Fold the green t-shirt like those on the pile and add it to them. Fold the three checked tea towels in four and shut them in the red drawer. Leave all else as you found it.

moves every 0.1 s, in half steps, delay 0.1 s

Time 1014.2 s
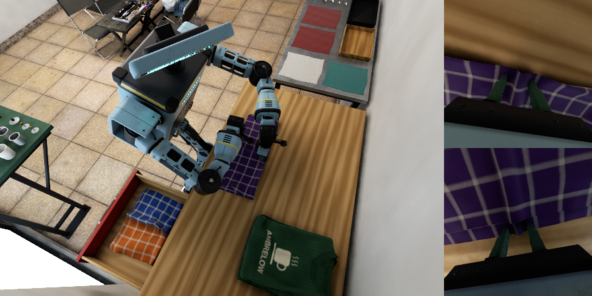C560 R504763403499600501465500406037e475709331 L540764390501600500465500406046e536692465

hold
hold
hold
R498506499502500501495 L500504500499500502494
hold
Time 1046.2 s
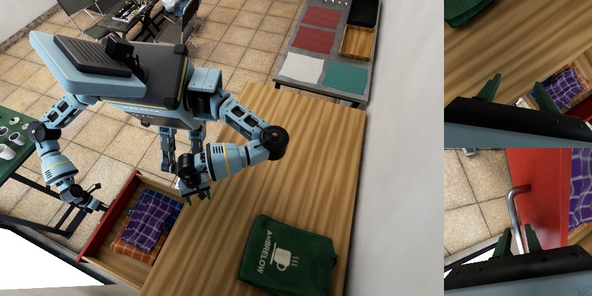C560 R337789322544588483582453468029e286701391 L467726318508597476405500468069e537668351

hold
hold
hold
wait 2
R504502498
R514502495
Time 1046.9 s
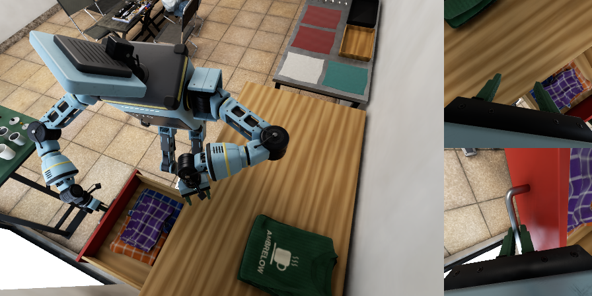C560 R337789322544588483582453467012e286701391 L467726318508597476405500468069e537668351

R523502492e509498484
R531502488
R535502486
R538502485500498497500
R541502485
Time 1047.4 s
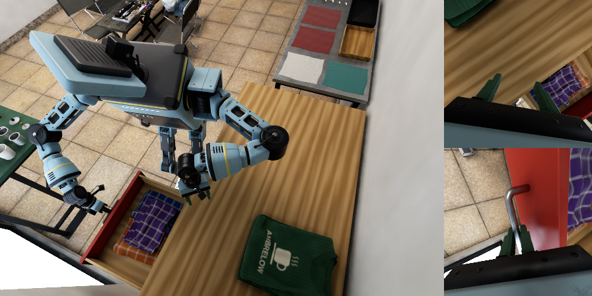C560 R343789319543588483582453467012e288701388 L467726319508597476405500468069e537668351

R543500484
R547500482
R551500480498498496500
R554500480e527506473
R554500480e529504469
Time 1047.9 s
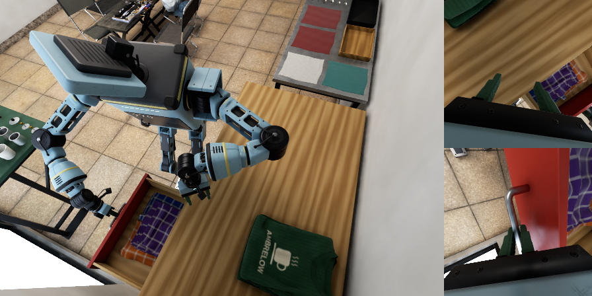C560 R354789315545588483581452467012e293703382 L467726319508597476405500468069e537668351

R557500479e531508471
R560500479498500496500e534510473
R561500477
R561500477
R560500479498498496500
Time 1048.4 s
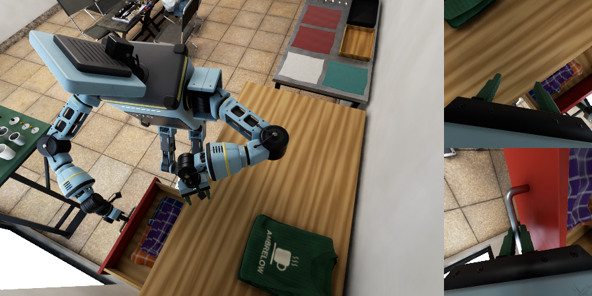C560 R368789309546587482581451467012e302705374 L467726319508597476405500468069e537667351

R561500477
R562500478
R562500478
R561500480498498496500e545506476
R561500480
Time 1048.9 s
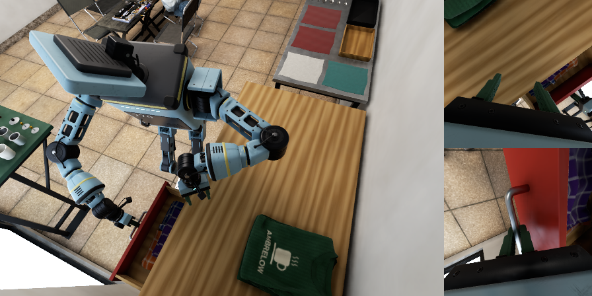C560 R383789303547586482580450468012e313708368 L467726318508597476405500468069e537667351

R560500479
R558500481
R558500481498498496500
R556500481
R554500483
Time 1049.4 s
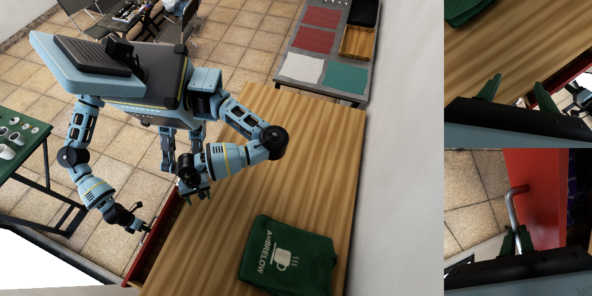C560 R398789297549585481579448468012e326709362 L467726318508597476405500468069e537668351

R552498483
R549498483498500496500
R547498487e541500490
R544498487
R541498488 L500500500
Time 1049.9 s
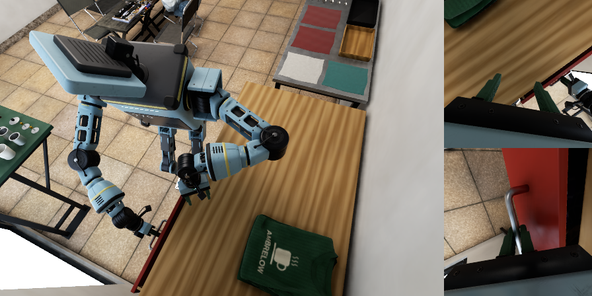C560 R409789293549585481579447468012e338710359 L467726318508597476405500468069e537668351

R537498490497498498500
R534498490
R530498492
R526498494
hold
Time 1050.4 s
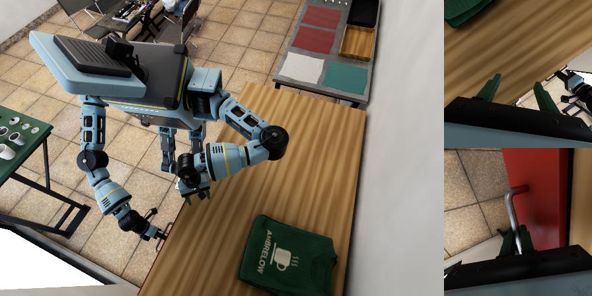C560 R416789290550584480578446469012e348711358 L467726318508597476405500468069e537668351

hold
hold
R512498501
R516498499
R517498497
R516498499
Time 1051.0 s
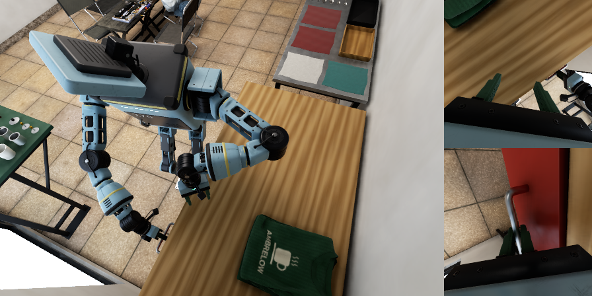C560 R418789289550584480578446469012e351711358 L467726318508597476405500468069e537668351

R516498499
R517498497
R517498497
R516498499
hold
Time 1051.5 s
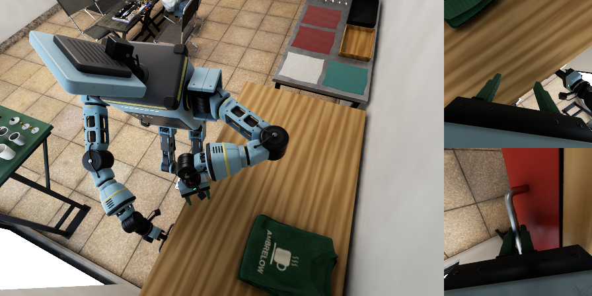C560 R420789288550584480578446469012e354711358 L467726318508597476405500468069e537668351

hold
hold
R516498499
hold
R517498497
R520498497
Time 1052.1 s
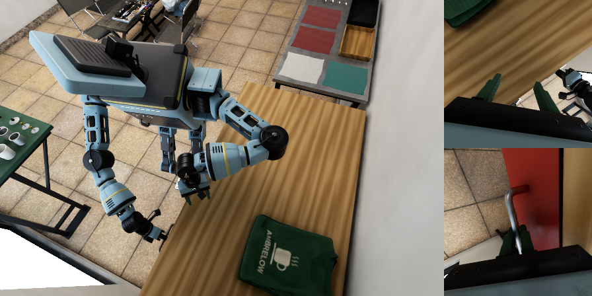C560 R420789288550584480578446469012e355711359 L466726319508597476405500468069e537668351

hold
hold
R508498499 L500500503500500500503
R502498501498498496514 L498500506500500500506
R499498502 L497498508
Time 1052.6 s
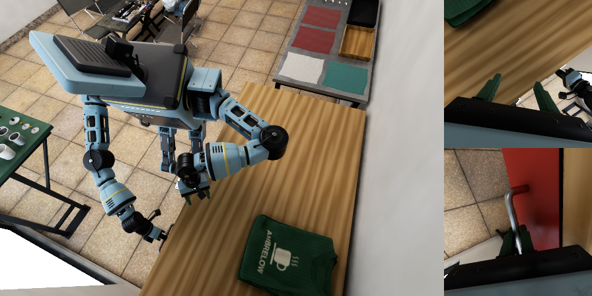C560 R420789288550585480578447469012e355711358 L466726319508597476405500468070e537668351

L496498509
R500500500500500500500 L496498509
R499498502 L496498509500500500504
R490486503 L496498509
R482472504 L496498509500500500503
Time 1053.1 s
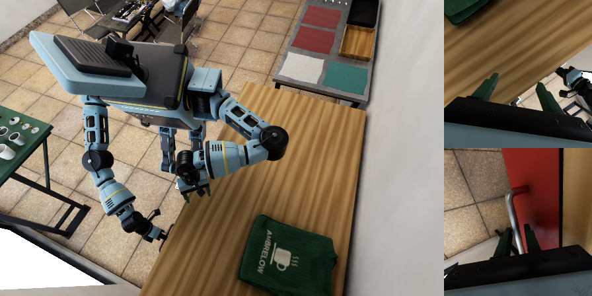C560 R420789289551584480578446469026e353711359 L466725321508597475405500468079e536667350

R480466508e448476490 L496498509
R479464509500500500503e450474491 L496500509
R479466509e455476494 L496500509
R479464509500500500509 L496498509500500500504
R478462514502504504500 L496498509
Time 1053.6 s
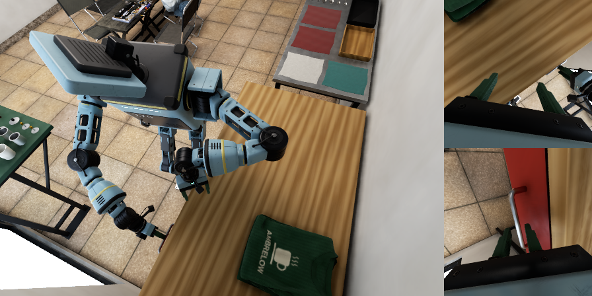C560 R414780291550584480578446469029e340706357 L464725324508597475405500468082e536667350

R474454516504508508511 L497498508
R469446522506512509500 L499498509
R466438527507514510512 L497498510501500498505
R467432533508516513500 L496498509
R467428535508518516513e464432496 L494498508
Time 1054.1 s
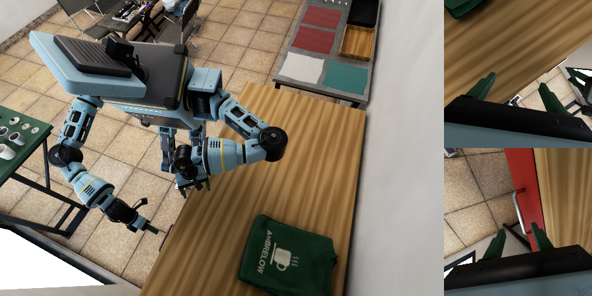C560 R407766296543588479578452461059e327694355 L463724326508597476405500468091e535667349

R469426537511522515500e471430496 L496498509
R469428539512526514511e477436498 L499500509500500500505
R474430543514526515500 L497500508
R477434542514526515510 L496498509
R481438540512524514500 L496498509
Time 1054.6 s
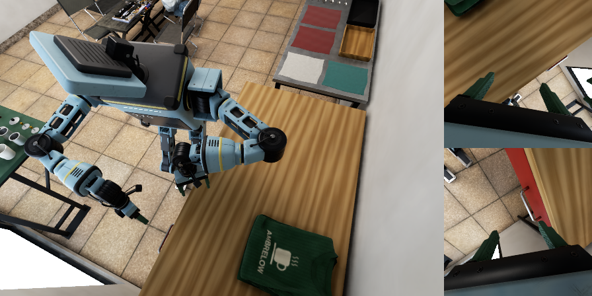C560 R398746307526595480573467440083e319677355 L462724329509597476405500468096e534667348

R484446540512522514507 L496498509500502500504
R487452535511520513500 L496498509
R492462529509516509500 L497498508
R497480515
R499494504502502501500 L499500502
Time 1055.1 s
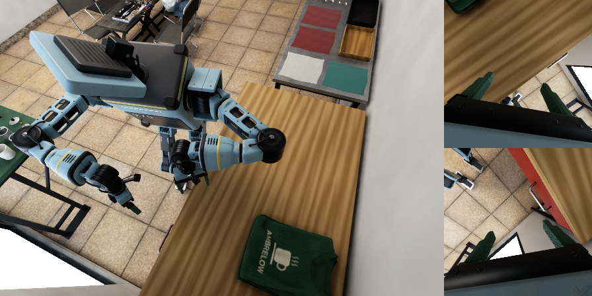C560 R394732317512598485562481424100e318666355 L461723331508597476405500469100e534667348

hold
hold
hold
hold
hold
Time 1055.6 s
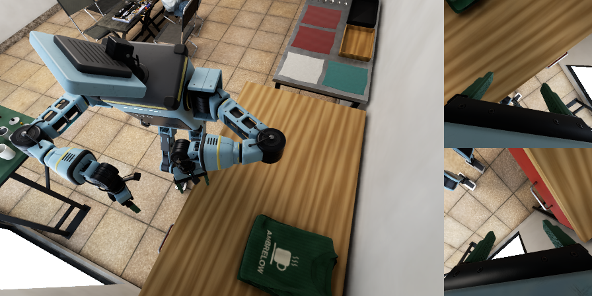C560 R394731318511598486561482423100e318666355 L461723331508597476405500469100e534667348

hold
hold
hold
hold
